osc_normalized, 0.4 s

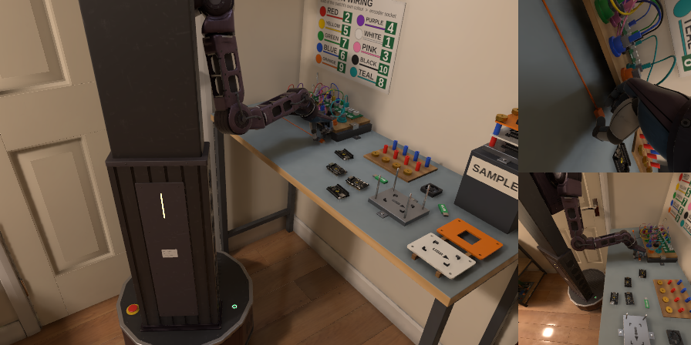R 174 -508 809, -25 -24 -94, 69 -72 0, 11, tips 14 23 91, 15 56 91, 6 37 62, -8 33 56, -18 33 50. Base. Camera -1058 -228 1446, 85 -4 -53, -4 -100 1

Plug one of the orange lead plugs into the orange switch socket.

[0.005, 0.003, -0.055, 0.000, 0.000, 0.000, 0.72, 0.000, 0.000, 0.000, 0.000, 0.000, 0.000, 0.000, 0.000, 0.000, 0.000, 0.000, 0.000, 0.000, 0.000, 0.000, 0.000, 0.000, 0.000]
